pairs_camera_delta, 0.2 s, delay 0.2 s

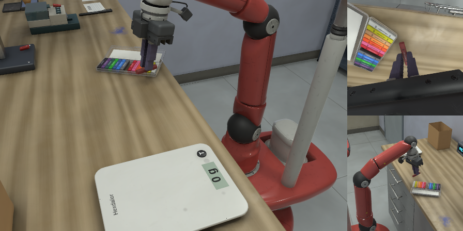R -69 -132 770, -19 82 54, 62 52 -59, 10. Camera 1312, 0 -80 -60

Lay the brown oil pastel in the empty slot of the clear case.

position x=-31 y=-27 z=+34 rotation rx=+1.6 ry=-15.7 rz=-6.7 grip=-2
